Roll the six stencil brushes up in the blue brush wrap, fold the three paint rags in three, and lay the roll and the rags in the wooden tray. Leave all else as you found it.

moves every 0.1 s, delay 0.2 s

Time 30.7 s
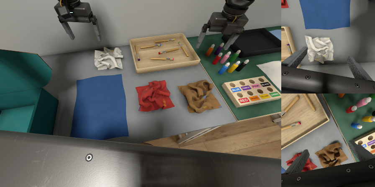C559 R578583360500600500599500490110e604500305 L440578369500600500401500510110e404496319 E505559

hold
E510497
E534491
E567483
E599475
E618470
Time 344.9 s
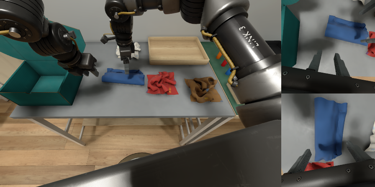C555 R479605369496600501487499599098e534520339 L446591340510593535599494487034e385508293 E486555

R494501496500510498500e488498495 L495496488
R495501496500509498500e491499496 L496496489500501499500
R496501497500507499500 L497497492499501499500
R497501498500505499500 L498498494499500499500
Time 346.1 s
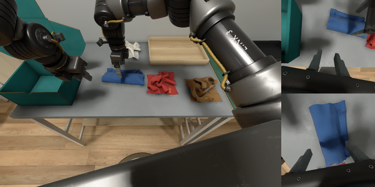C555 R475610365500600499509501600093e527523338 L443588332514594533599490486034e379507288 E486555

R500519499500500501496
R500517499
R500516499
R500514500
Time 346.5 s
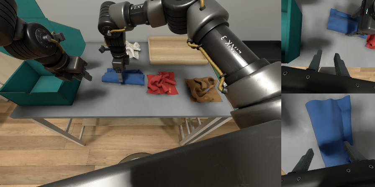C555 R475618365499600499509501600084e528529340 L443588332514594533599490486034e379507288 E486555

R500512500
R500510500
R500508500
R500506500
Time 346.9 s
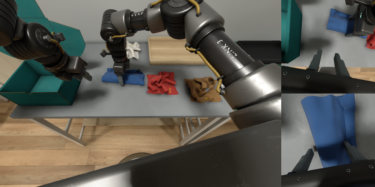C555 R475623364499600499509501600084e528532340 L443588332514594533599490486034e379507288 E486555

R501505499
hold
R500501500
hold
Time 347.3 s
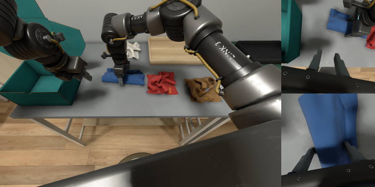C555 R475625364499600499509501600084e528534340 L443588332514594533599490486034e379507288 E486555

hold
hold
R500500500500500500497
hold
hold
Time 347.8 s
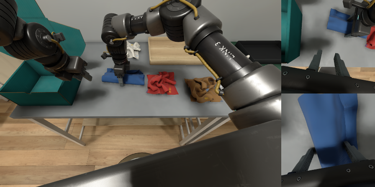C555 R475625365499600499509501600084e527534340 L443588332514594533599490486034e379507288 E486555

R501500500500500500497
hold
R500500500500500500497
hold
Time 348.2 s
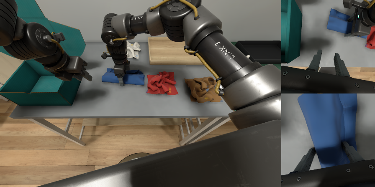C555 R475625365499600499509501600078e528534340 L443588332514594533599490486034e379507288 E486555

R500500500500500500497
hold
R500500500500500500497
hold
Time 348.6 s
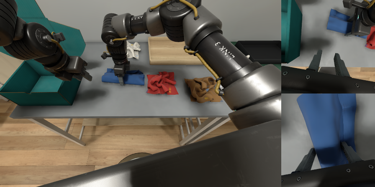C555 R475625365499600499509501600072e527534340 L443588332514594533599490486034e379507288 E486555

R500500500500500500497
hold
R500500500500500500497
hold
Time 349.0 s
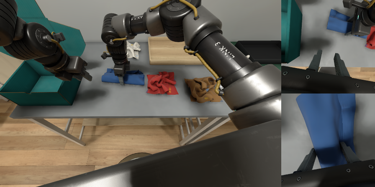C555 R475625365499600499509501600066e527534340 L443588332514594533599490486034e379507288 E486555

R500500500500500500497
hold
hold
hold
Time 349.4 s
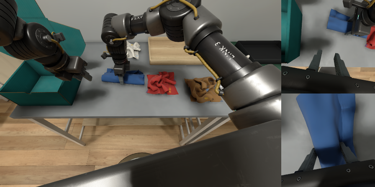C555 R475625365499600500509501600062e527534340 L443588332514594533599490486034e379507288 E486555

hold
hold
R501500501
hold
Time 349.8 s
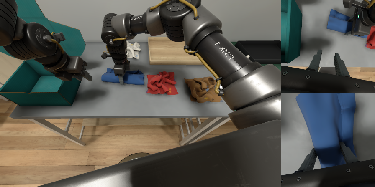C555 R475625365499600500509501600062e527534340 L443588332514594533599490486034e379507288 E486555

hold
R500500501
hold
hold
hold
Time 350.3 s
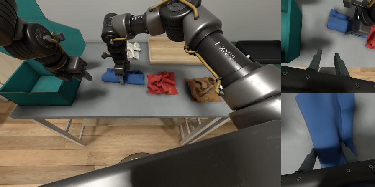C555 R475625365499600499509501600062e527534340 L443588332514594533599490486034e379507288 E486555

hold
hold
hold
hold
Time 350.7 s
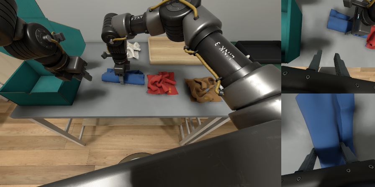C555 R475625365499600499509501600062e527534340 L443588332514594533599490486034e379507288 E486555

hold
hold
hold
hold
hold
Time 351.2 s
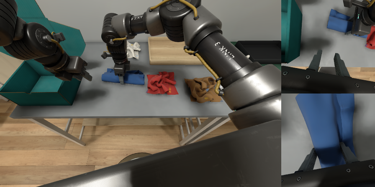C555 R475625365499600499509501600062e527534340 L443588332514594533599490486034e379507288 E486555

hold
hold
hold
hold
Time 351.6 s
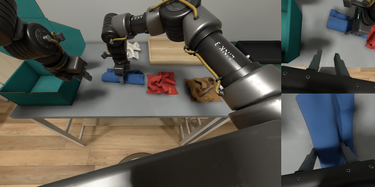C555 R475625365499600499509501600062e527534340 L443588332514594533599490486034e379507288 E486555

hold
R500497500
R500494500
R500490500
R500487500500500500497
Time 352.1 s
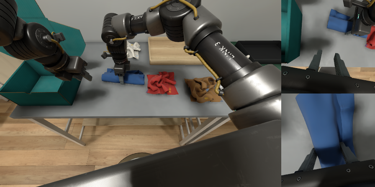C555 R475625365499600499509501600062e527533340 L443588332514594533599490486034e379507288 E486555

R500483500501500500496
R500480500502500500508
R500480501502499499497
R501487501e499486496
